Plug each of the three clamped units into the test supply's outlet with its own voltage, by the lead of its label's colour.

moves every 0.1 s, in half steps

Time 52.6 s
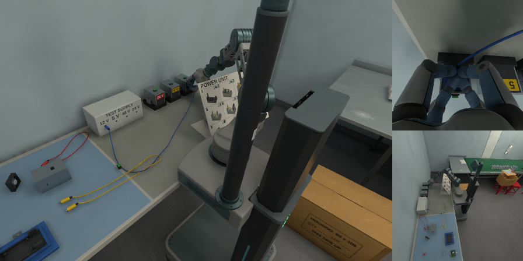C539 R502663571447575540415454474007t500484654i513500654m500510652r494500650e554568495

R498498502
R502498500
R504498498
hold
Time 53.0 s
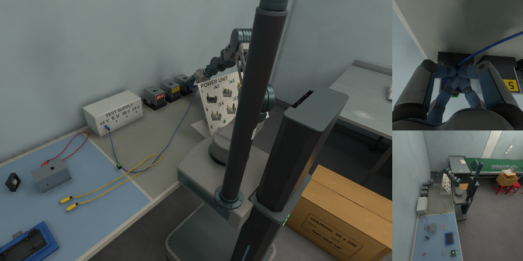C539 R502663571446573541416453473007t500484654i513500654m500510652r494500650e554568495

Rt500523485i467500473m500471477r525500479
R502498498t500526482i463500468m500468472r528500475
hold
hold
R500498500
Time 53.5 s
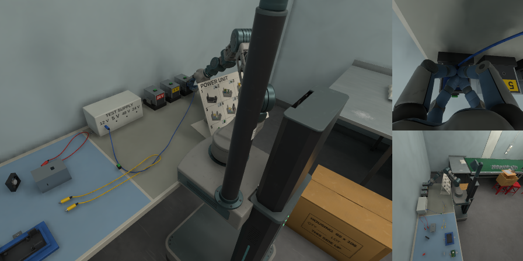C539 R502663571446573541416453473007t500484654i513500654m500510652r494500650e555568495

R498500502m500468472
Rt500519488i472500479m500477483r519500485
R496498502t500505498i492500495m500496498r500500499
Rt500494503i509500503m500511505r485500507
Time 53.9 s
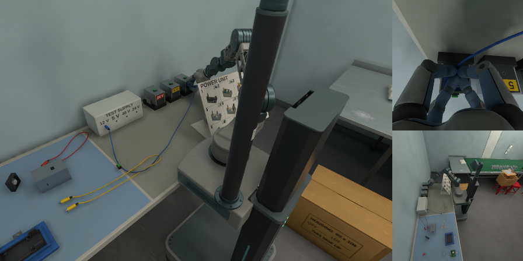C539 R502663571446573541416453473008t500484654i513500654m500510652r493500650e555568495

Rt500492503i511500504m500513505r484500507
R498502500t500491503i512500504
Rt500494502i510500503m500511504r486500505
R498492500t500499500i505500501m500510504r486500505
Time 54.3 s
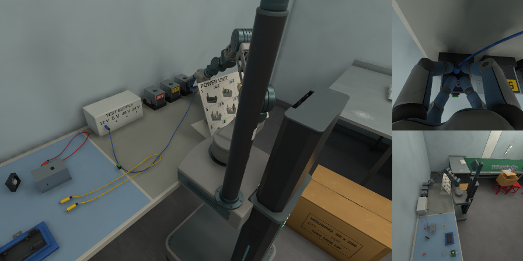C539 R503663571446573541416453473024t500475658i525500658m500518655r485500654e555568495

R502480496t500501500i499500500m500510504r485500506
R505460492498498498500m500510504r485500506
R507446489494498494500t500501500r486500505
R509444491491498493500m500502501
